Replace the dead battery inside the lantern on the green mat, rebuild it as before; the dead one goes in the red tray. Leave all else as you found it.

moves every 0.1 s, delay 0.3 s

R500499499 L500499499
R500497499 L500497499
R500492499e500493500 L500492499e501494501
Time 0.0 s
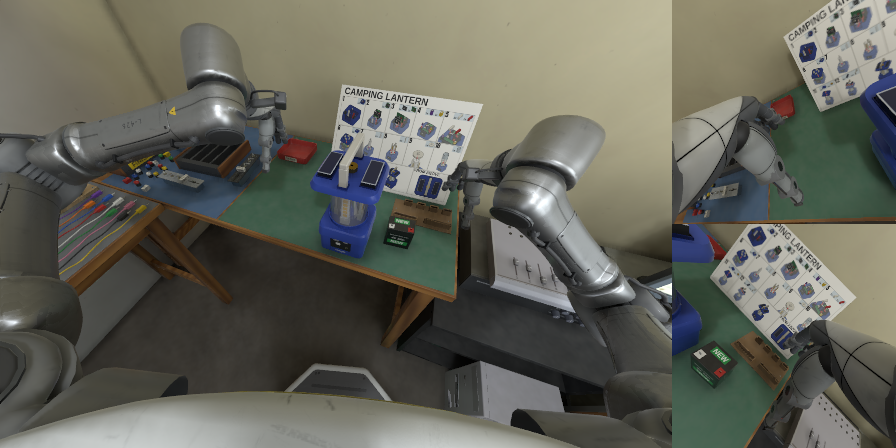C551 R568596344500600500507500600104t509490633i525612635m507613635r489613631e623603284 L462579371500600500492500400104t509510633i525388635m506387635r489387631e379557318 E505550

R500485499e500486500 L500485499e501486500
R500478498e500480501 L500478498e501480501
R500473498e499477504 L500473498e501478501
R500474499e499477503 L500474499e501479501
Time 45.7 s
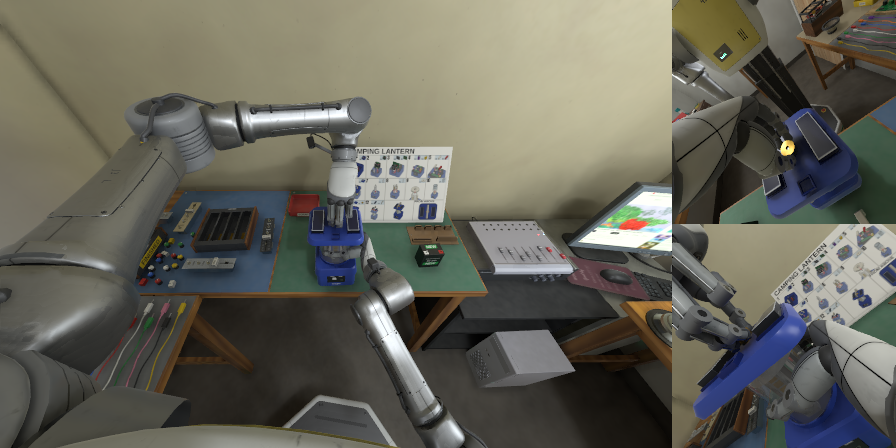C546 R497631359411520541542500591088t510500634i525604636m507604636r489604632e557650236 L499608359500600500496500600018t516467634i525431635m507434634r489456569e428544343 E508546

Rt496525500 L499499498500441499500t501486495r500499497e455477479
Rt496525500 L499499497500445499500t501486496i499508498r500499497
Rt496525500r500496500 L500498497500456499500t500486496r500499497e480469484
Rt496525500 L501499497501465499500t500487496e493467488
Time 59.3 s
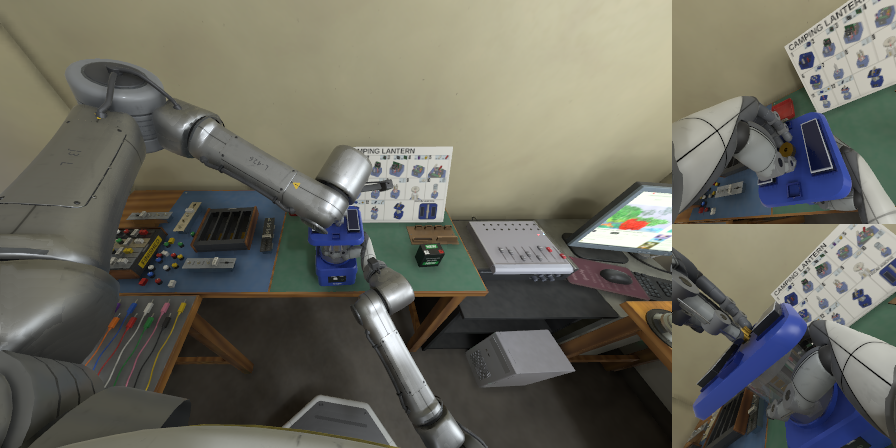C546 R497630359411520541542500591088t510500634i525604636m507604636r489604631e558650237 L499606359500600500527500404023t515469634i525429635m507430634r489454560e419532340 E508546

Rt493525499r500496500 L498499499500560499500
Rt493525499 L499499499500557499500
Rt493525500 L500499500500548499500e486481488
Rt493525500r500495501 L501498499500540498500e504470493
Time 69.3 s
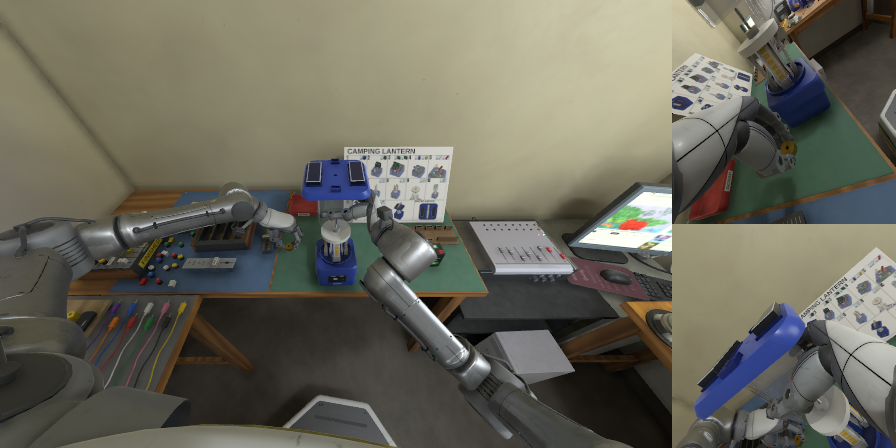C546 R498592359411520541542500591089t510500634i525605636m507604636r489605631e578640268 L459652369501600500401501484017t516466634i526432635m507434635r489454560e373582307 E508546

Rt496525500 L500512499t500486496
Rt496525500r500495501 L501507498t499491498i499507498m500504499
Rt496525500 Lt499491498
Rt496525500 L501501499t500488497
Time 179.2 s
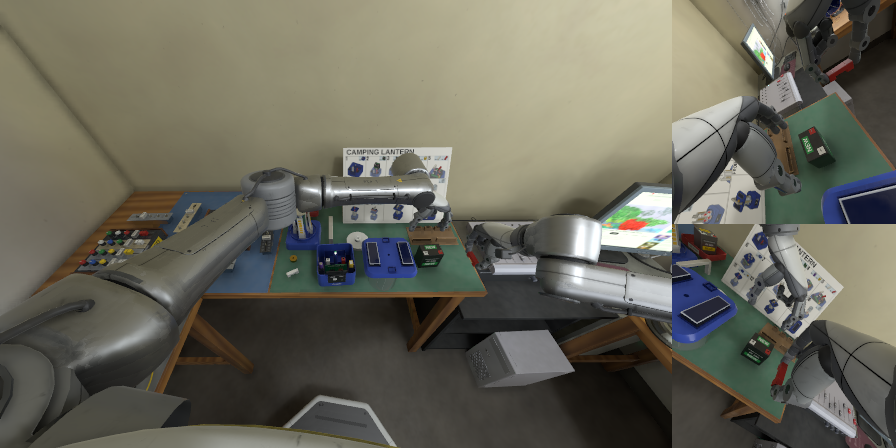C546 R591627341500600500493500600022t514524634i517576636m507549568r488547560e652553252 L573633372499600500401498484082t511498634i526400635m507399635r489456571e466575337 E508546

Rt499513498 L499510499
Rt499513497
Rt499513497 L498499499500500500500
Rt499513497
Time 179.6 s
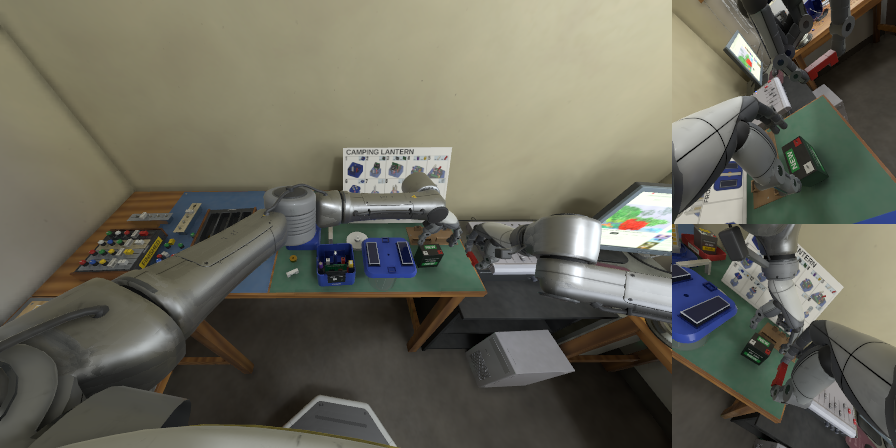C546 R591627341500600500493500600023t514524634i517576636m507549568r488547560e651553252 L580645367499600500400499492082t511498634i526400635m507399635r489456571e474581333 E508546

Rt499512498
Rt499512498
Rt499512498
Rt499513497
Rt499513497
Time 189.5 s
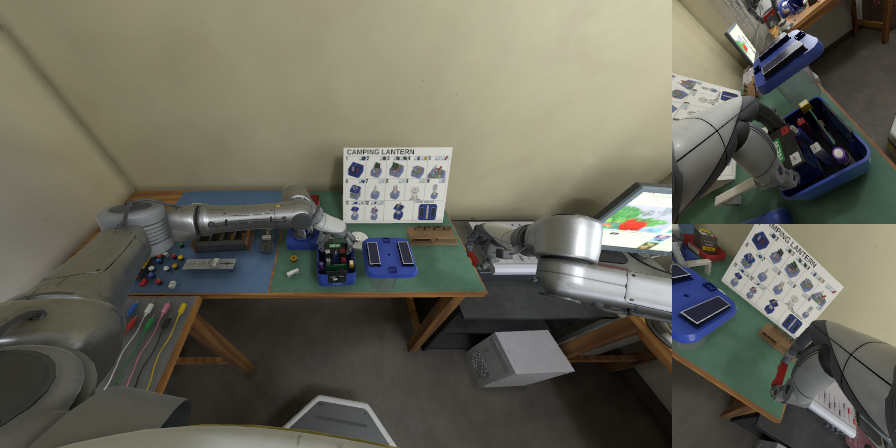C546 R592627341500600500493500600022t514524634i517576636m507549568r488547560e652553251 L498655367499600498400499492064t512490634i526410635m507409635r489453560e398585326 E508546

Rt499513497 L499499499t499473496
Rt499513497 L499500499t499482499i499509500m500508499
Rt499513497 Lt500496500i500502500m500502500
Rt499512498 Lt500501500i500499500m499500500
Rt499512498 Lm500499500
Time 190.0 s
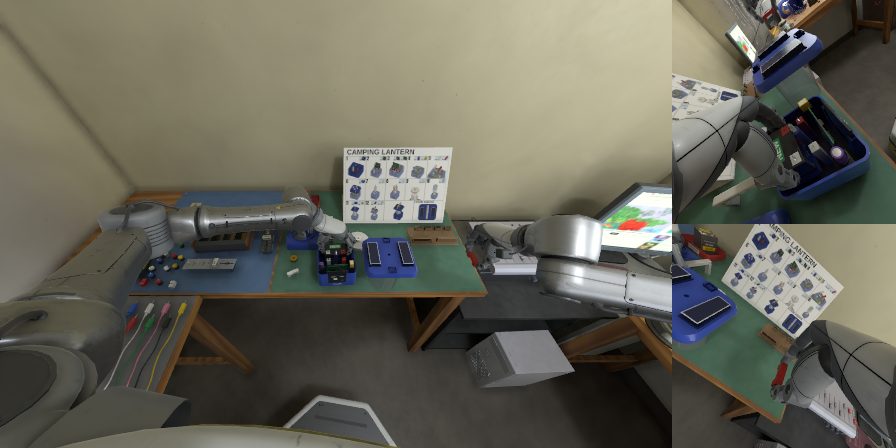C546 R592627341500600500493500600023t514524634i517576636m507549568r488547560e652553252 L498655367500600499400500492064t512490634i526410635m508409635r489453560e398586326 E508546

Rt499512498 Lt500501500
Rt499513497 Li500499500m500498500
Rt499513497 Lt499503500i500497500m500495500
Rt499513497 Lt499505500i499493500m500491499r500502504
Rt499512498 Lt499504500i499495500m499491499r500503507
Rt499512498 Lt500501500i499498500m499491499r500503507
Rt499512498 L501498499m499492500r500501506
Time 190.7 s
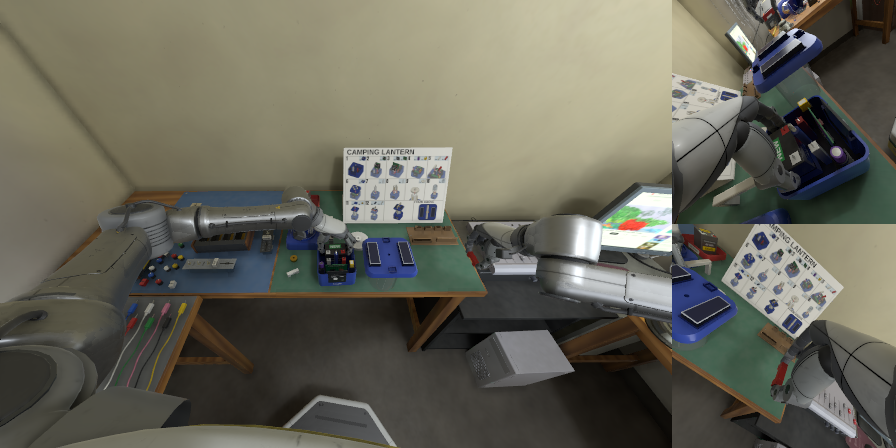C546 R592627341500600500493500600022t514524634i517576636m507549568r488547560e652553252 L498655368500600499400500492071t511494634i526405636m508407636r489453560e398586326 E508546

Rt499513497 L501493499i500501500m499492500r500500504
Rt499513497 L500486499m499494500r500500503
Rt499513497 L500477499
Rt499512498 L499474499m500502500
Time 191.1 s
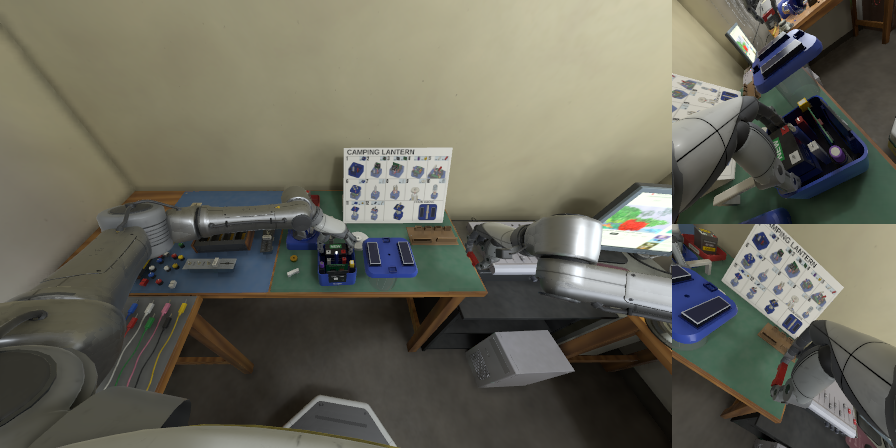C546 R592627341500600500493500600023t514524634i517576636m507549568r488547560e652553252 L498655368500600499400500492077t511495634i525402636m507402635r489456568e398586326 E508546

Rt499512498 L499476499m501505500
Rt499512498 L499483499m501505500
Rt499513497 L500491500
Rt499513497
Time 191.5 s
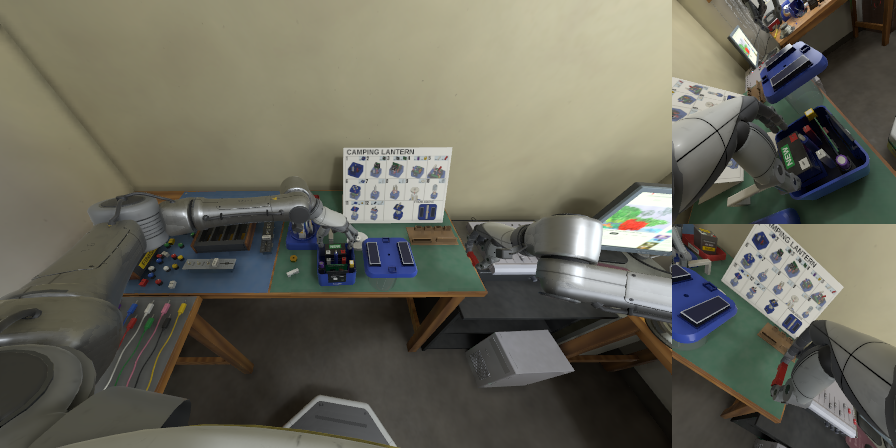C546 R592627341500600500493500600023t514524634i517576636m507549568r488547560e652553252 L498646367499600499400499492079t511496634i526402636m506398635r489456571e397582327 E508546

Rt499513497 L499499499
Rt499512498
Rt499512498
Rt499512498 Lt500502500i499497500m499510498
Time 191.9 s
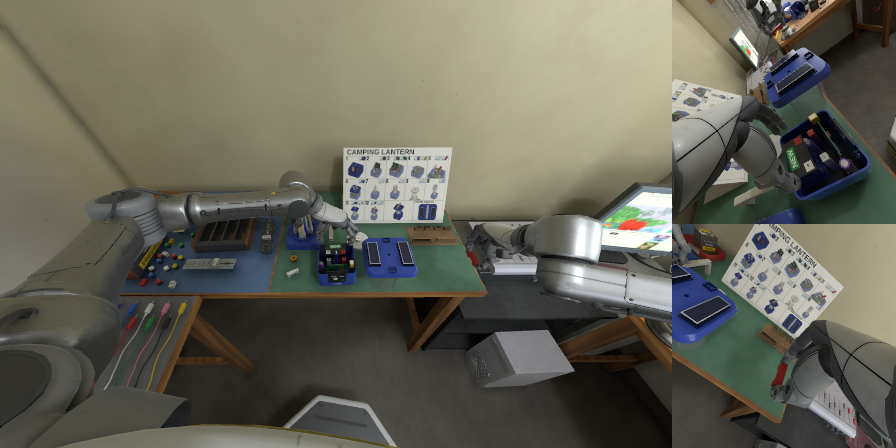C546 R592627341500600500493500600022t514524634i517576636m507549568r488547560e652553252 L498643368499600499400499493077t511496634i526402636m507402635r489456571e396579328 E508546

Rt499513498 Lt499507500i496492500m498529488
Rt499513497 Lt498512500i492488500m499546463
Rt499513497 Lt498512499i492489499m501538456
Rt499512497 Lm501519466
Rt499512498
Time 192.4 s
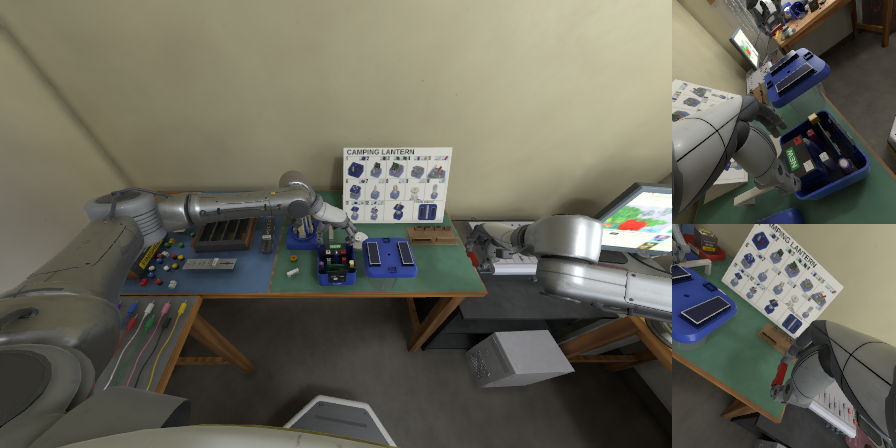C546 R592627341500600500493500600023t514524634i517576636m507549568r488547560e652553252 L498643368499600499400499493075t511498634i524398636m506415631r489456571e396579328 E508546

Rt499512498 Lm500502493
Rt499512498 Lm500500494
R497499500t499513497 L499497499t501496501i500503501
R490498501t499513497 L497491498t501492501i500506501
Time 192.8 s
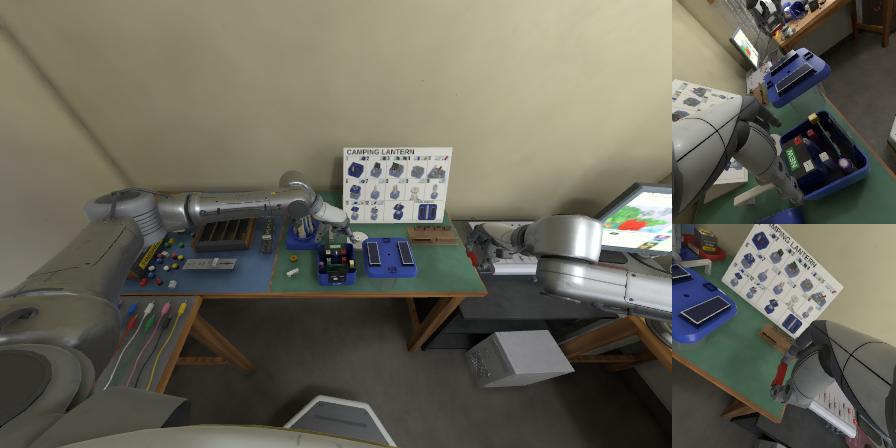C546 R592627341500600500493500600023t514524634i517576636m507549568r488547560e652553252 L498643368499600499400499493073t509510633i516389635m506453586r489456571e396579328 E508546

R480497503t499513497 L492485497500498500500t502490500i500509500
R468497506t499512498 L481485493500494500500t502490500i500510500
R459497509t499512498e488517537 L469489489500490500500t502490500i500509500
R451496510500500500500t499512498 L458495486501486500500t502490500i500510500
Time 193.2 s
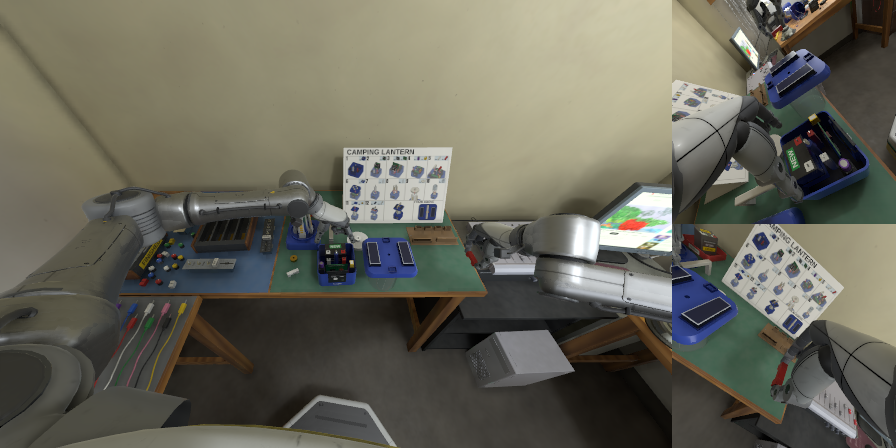C546 R590627341500600500493500600022t514524634i517576636m507549568r488547560e652553253 L497641367499600499400499493067t509506634i516393636m506453580r489456571e396579328 E508546

R447495511t499513498 L453501484501484499500t502490500i500510500
R446496511t499513497 L452507482500483499500t500499500i500499500
R447496512t499513497 L454514483500484500500t500491500i500508500m501500499r500500499
R447496512500500501500t499512497e468517547 L460524485500486500500t500499500i500502500m501500500r500500501
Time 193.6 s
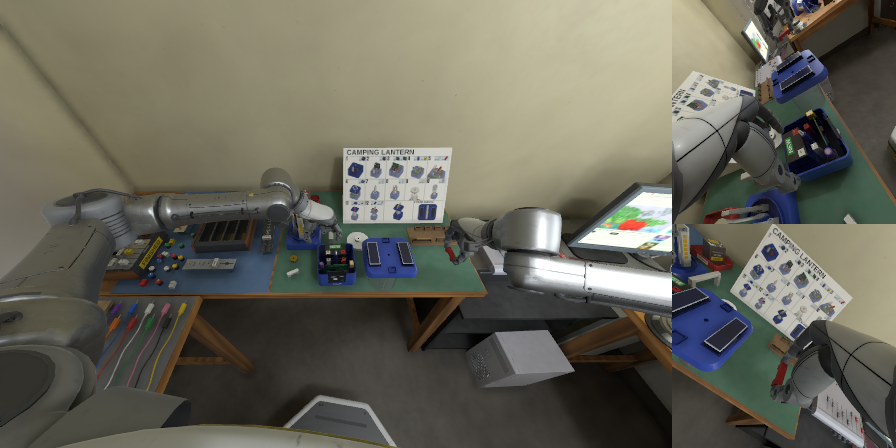C546 R577626344500600500493500600023t514524634i517576636m507549568r488547560e647560266 L488637364499600499402499482049t511494634i516404636m506453580r489456571e384576321 E508546

R447496511t499512498e464514546 L468533488500489500500t500497500
R448496511t499512498e461511544 L479537492500493500500t500499500i500501500r500500501
R448496512t499512498e459511541 L488535495500496501500
R448496512t499513497i501488497e457510538 L495527497
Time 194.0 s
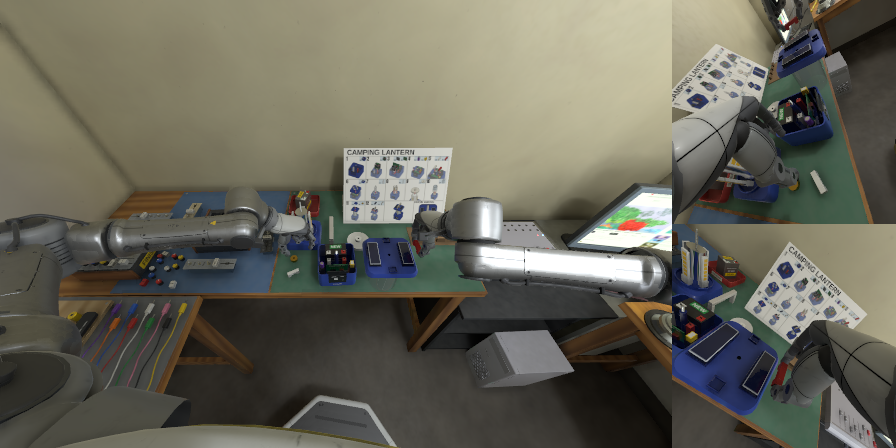C546 R553625350499600500493500600022t514524634i517576636m507549568r488547560e636569286 L468643357500600500410500457035t513485634i516413636m507453580r489456571e369578305 E508546

R448498511501500501500t499513497e454509535 L499518498501499500500t500491499i501511499m500500499r500500498
R449502510t499513497 L501508499t500501500i500501500r500500499
R452510510t499512498 Lt500501500m499500500
R458523509t499512498 Lr500500501
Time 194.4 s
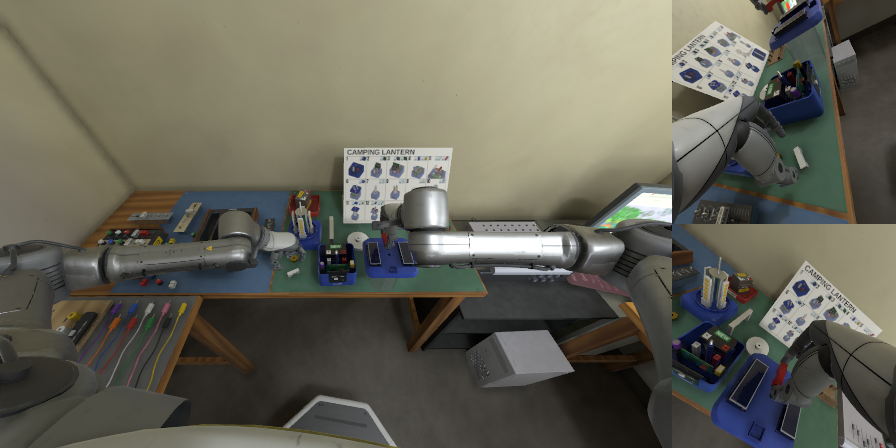C546 R533623355499600499493500600023t514524634i517576636m507549568r488547560e619574303 L462656355500600499413499451034t513484634i516414636m507453580r489456572e367585298 E508546

R468535506t499512498e468524508
R482540503t499513497e480523501
R492539501t499513497
R499532499t499513497
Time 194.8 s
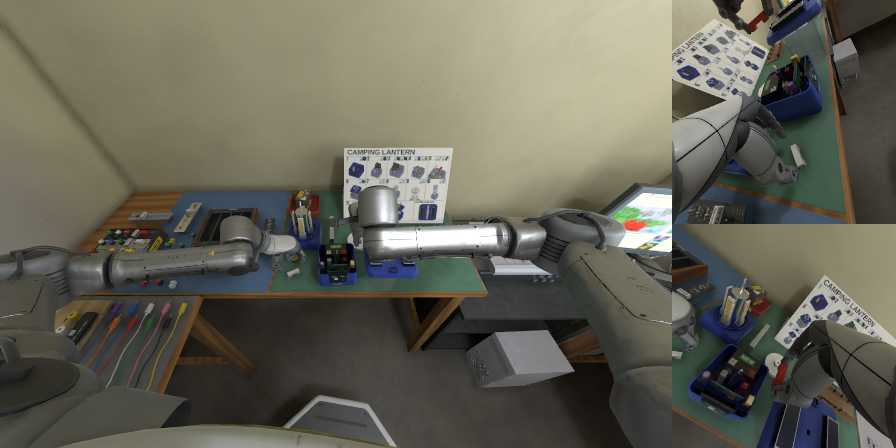C546 R510628360499600500493500600023t514523634i516576635m507549568r488547560e600580314 L462660355500600500413500450032t513483634i516416636m506453580r489456571e368587297 E508546

R501522499t499512498
R502510499t499512498
R501502499t499512498
Rt499513497
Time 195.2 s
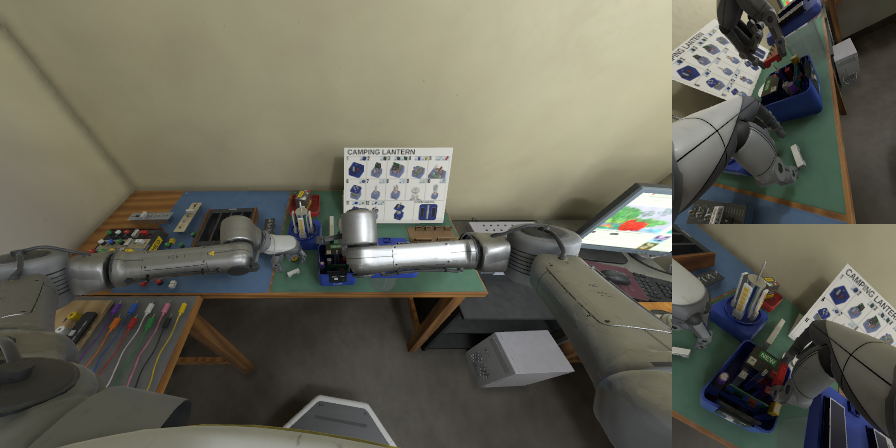C546 R505642361499600500493500600023t514524634i516576635m507549568r488547560e594588313 L462659355500600500413500450033t513483634i516415636m506453580r489456571e368587297 E508546

Rt499513497
Rt499513497
Rt499512498
Rt499512498
Rt499512498
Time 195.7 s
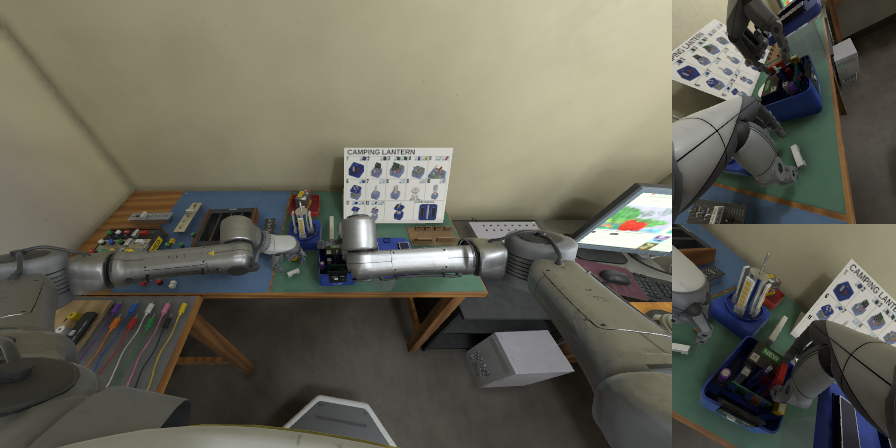C546 R505646361498600500493500600023t514524634i516576635m507549568r488547560e594590312 L462659355500600500413500450033t513483634i516415636m506453580r489456571e368587297 E508546

Rt499513497
Rt499513497
R502499498t499513497
Rt499512498 L502499499
R502499499t499512498
Rt499512498
Rt499513498
Rt499513498
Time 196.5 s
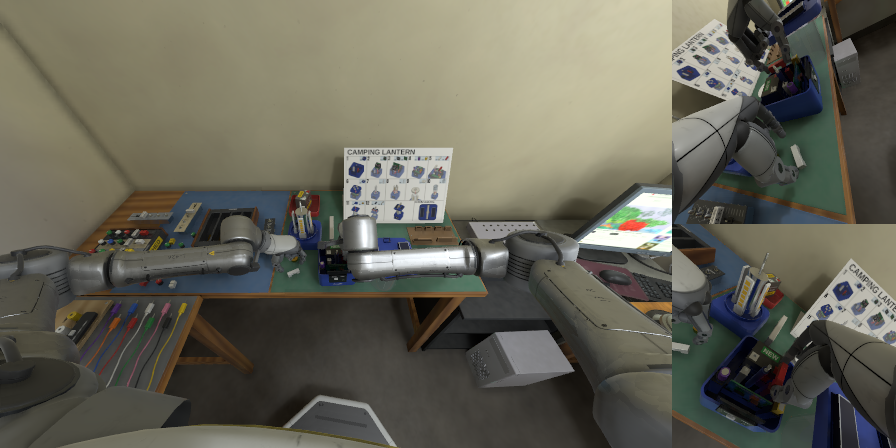C546 R505646361498600500493500600023t514523634i516575635m507549568r488547560e594590312 L462659355500600500413500450033t513483634i516415636m506453580r489456571e368587297 E508546

R501500499t499513497 L501503499500501500500
R500501498499500500500t499513497 L502509499500502500500
R500502498t498513497 L502513499
R501502499t498512498 L502515498500501500500
R501503499t498512498 L501514498
R501503499t498512498 L501512498
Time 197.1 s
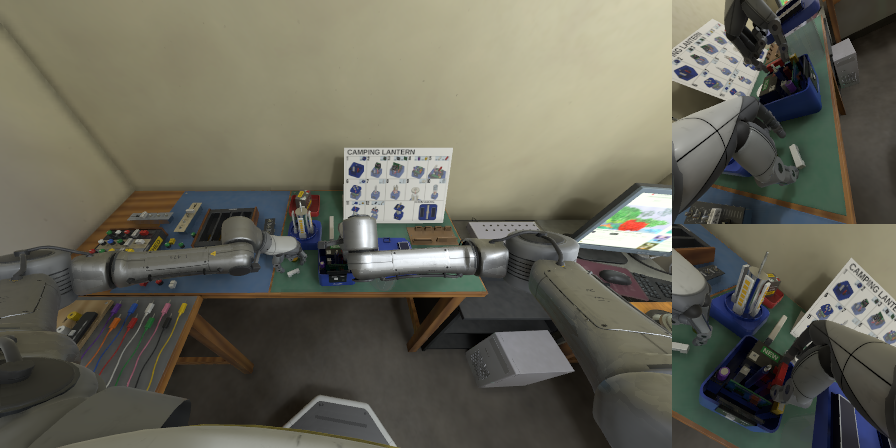C546 R505647361498600500493500600023t514523634i516576635m507549568r488547560e594590312 L462661355500600500413500451033t513483634i516415636m506453580r489456571e368588298 E508546

Rt498513497 L500508499
Rt498513497 L500503499
Rt498513497
Rt498512498 Lt500498500i500501500
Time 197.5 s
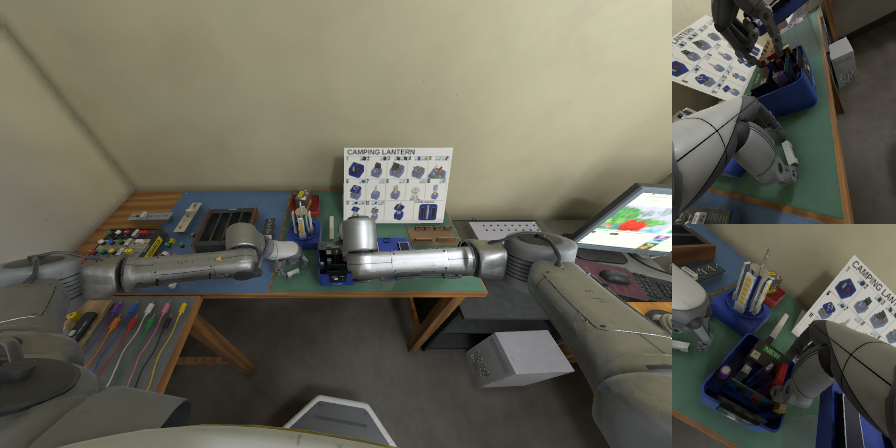C546 R505648361499600499493501600023t514523634i516575635m507549568r488547560e594591312 L463667355500600500412500452033t513483634i516415636m506453580r489456571e370592297 E508546

Rt498512498 Lt501495500i500505500
Rt498513498 Lt501492500i500509499
Rt498513497 Lt502491500
Rt498513497 Lt500497499i500504499r500500499
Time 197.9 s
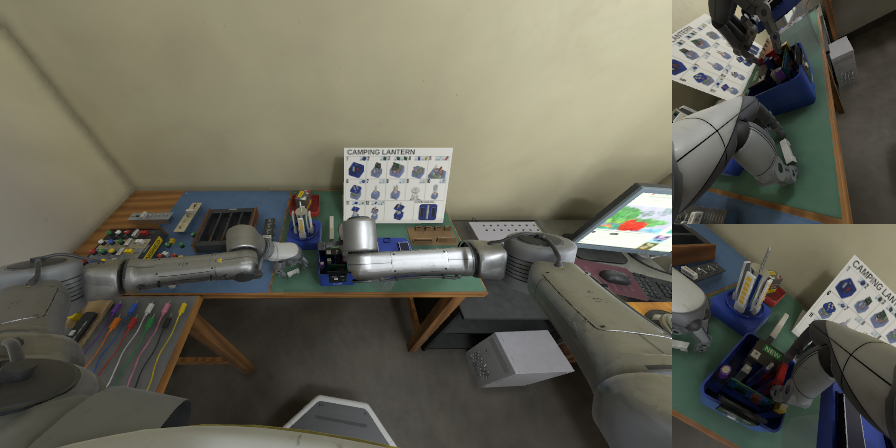C546 R505648361499600499493501600023t514523634i516576635m507549568r488547560e594591312 L462668355500600500412500452032t513482634i516415636m506453580r489456571e370592297 E508546

Rt498513497 Lt500494499i501507499m501500497r500500497
Rt498512498 Lt500491498i501511498
Rt498512498 L501497499t500491498m500500496r500500497
Rt498512498 L501494499t501489498i501510498m500500497r500500497
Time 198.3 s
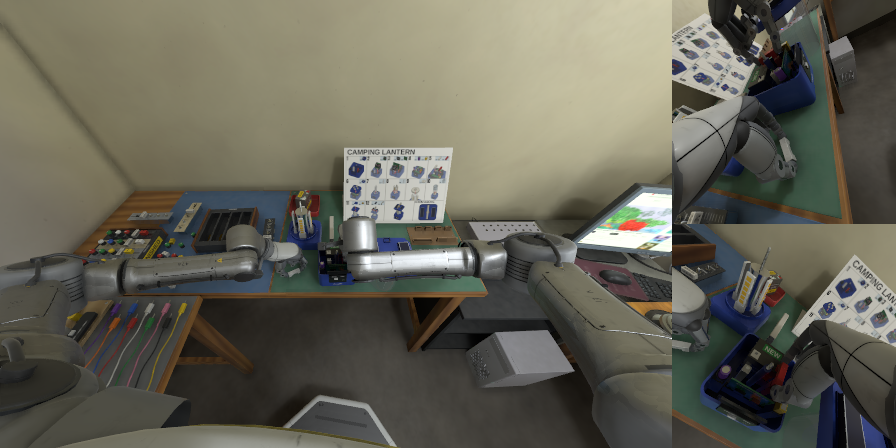C546 R505648361499600499493501600023t514523634i516576635m507549568r488547560e594591312 L462668355500600500412500452022t514476634i516421635m506453580r489456571e370592297 E508546

Rt498513497 L501490499t501489498m500500497r500500497
Rt498513497 L501487499t500489498m500500497r500500497
Rt498513497 L500485499t500489498m500500497r500499497
Rt498512498 L501485499t500490498m500500497r500499497
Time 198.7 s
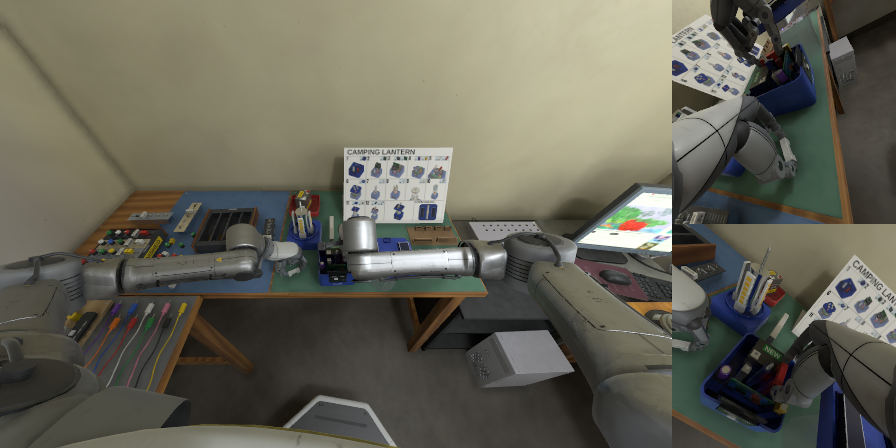C546 R505648361499600499493501600023t514523634i516575635m507549568r488547560e594591312 L462667355500600500412500452021t514476634i517423635m507453575r489456567e370592297 E508546

Rt498512498 L501489499t500490498m500500497r500499497
Rt498513498 L501494499t500490498m500499497
Rt498513497 Lt500489498r500499498
Rt498513497 Lt500489498m500499498
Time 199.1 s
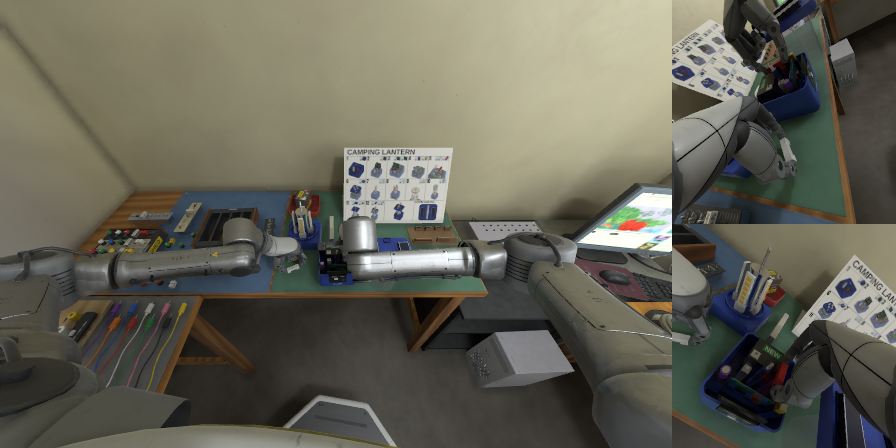C546 R505648361499600499493501600023t514523634i516576635m507549568r488547560e594591312 L462662355500600500412500452021t514476634i517423635m507453571r489455563e368589298 E508546

Rt498513497 Lt500490498m500499499r499498499
Rt498512498 Lt500490498
Rt498511498i502489498 Lt500490498
Rt499505499i501495499 Lt500490498
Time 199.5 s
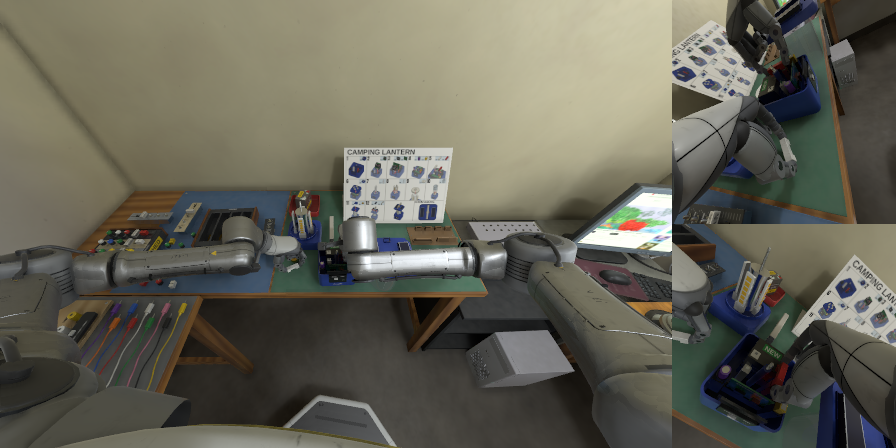C546 R505648361499600499493501600023t514523634i516576635m507549568r488547560e594591312 L462661355500600500412500452022t514476634i517423635m507452568r489454560e368588298 E508546

Rt500500499i499500500 Lt500490498
Rt500499500i499501500 Lt500490498
Lt500490498
Rt500499500i501501500 Lt500490498
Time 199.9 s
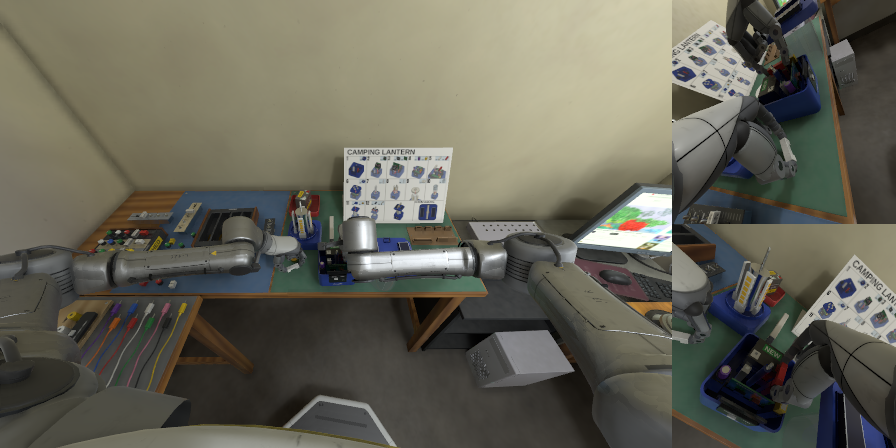C546 R505648361499600499493501600024t514523634i517576635m507549568r488547560e594591312 L462661355500600500412500452022t514476634i517423635m507452568r488453560e368588298 E508546

Rt500499500i501502500 Lt500490498
Rt499496500i500504500 Lt500490498
Rt500497500i500504500m500499502r500499502 Lt500490498
Rt500499500m500499506r500498505 Lt500490498
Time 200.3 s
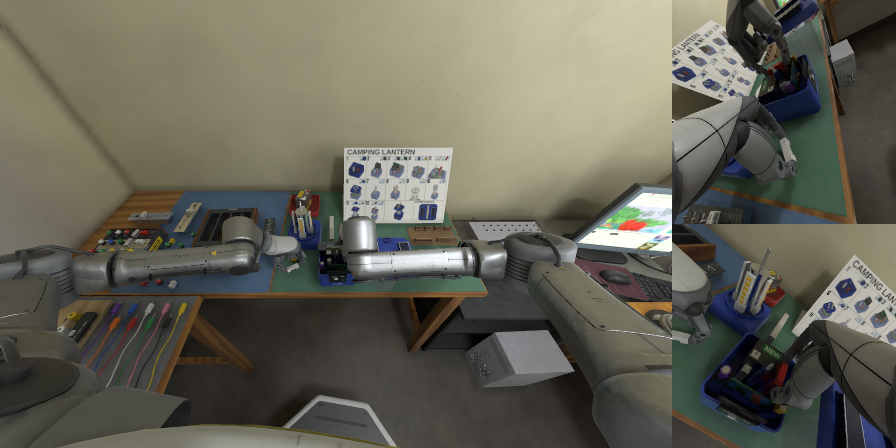C546 R505648361499600499493501600026t514521634i516578636m507549568r488547560e594591312 L462661355500600500412500452022t514476634i517423635m507452568r488453560e368588298 E508546

Rm500500506r500499506 Lt500490498
R501496499m500500507r501499506 Lt500490498
R501491499m500499506r501499505 Lt500490498
R501487499m500499505r500498504 Lt500490498
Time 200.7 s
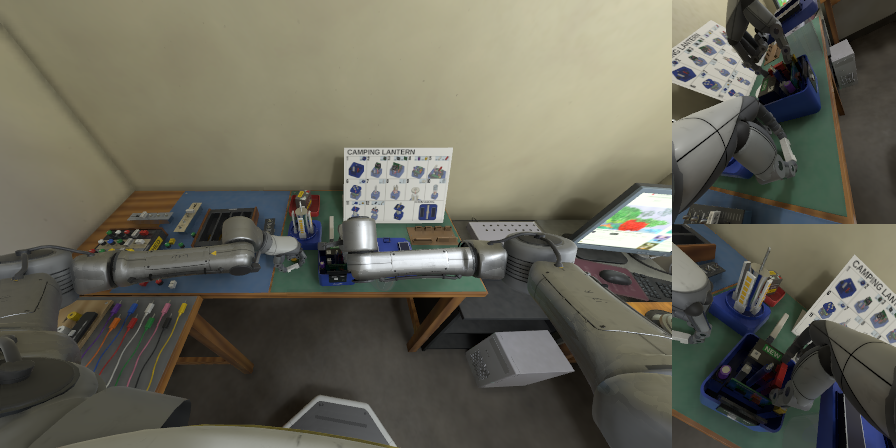C546 R505648361498600499493501600030t513518634i516582636m507548570r488546562e594591312 L462661355500600500412500452022t514476634i517423635m507452568r488453560e368588298 E508546

R500486498i500499500r500499503e500490505 Lt500490498
R501489498t501504500i500495500 Lt500490498e501496504
R502494498t501507500i500492500m500500501 Lt500490498
Rt502510500i500490500 Lt500490498
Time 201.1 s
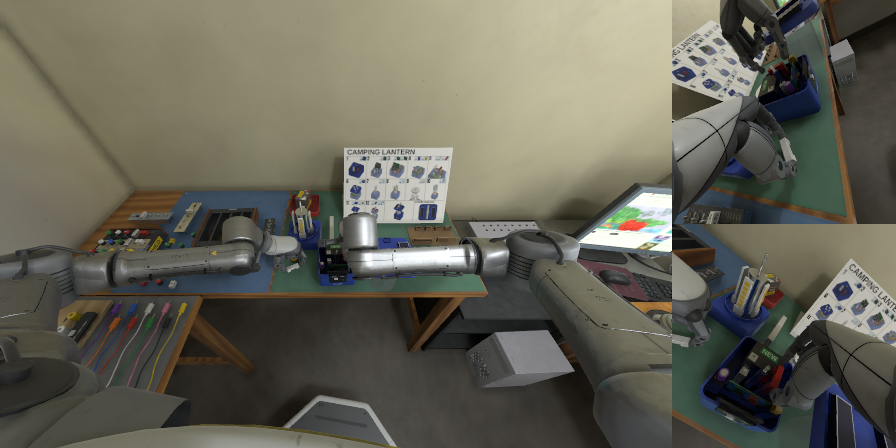C546 R505645361498600499493501600029t513519634i517582636m507547579r489544570e594590312 L462661355500600500412500452022t514476634i517423635m507452568r488453560e368588298 E508546

R501500498t502510500i500489500 Lt500490498
Rt502510500i500494499 Lt500490498
Rt500503500i500494499 Lt500490498
Rt500502500i500496500 Lt500490498
